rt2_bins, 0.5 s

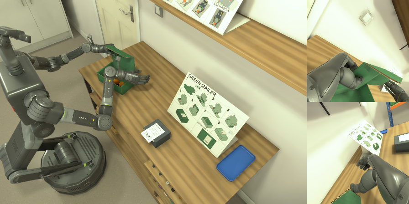R 647 -194 987, 90 15 -41, 16 -99 0, 61, tips 15 10 124, 21 86 125, 4 86 125, -12 86 122, -26 81 111. L 611 87 994, 18 -97 -14, -98 -18 0, 4, tips 15 -25 124, 20 -45 123, 4 -44 124, -12 -45 121, -27 -49 109. Base. Camera 98 -1039 1932, 38 51 -78, 80 -60 0

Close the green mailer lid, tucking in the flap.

0 127 128 128 128 128 128 67 129 128 128 128 128 128 128 128 128 128 128 128 128 131 128 128 128 128 128 128 128 255 128 128 128 128 128 128 128 128 128 128 128 128 128 128 128 128 128 128
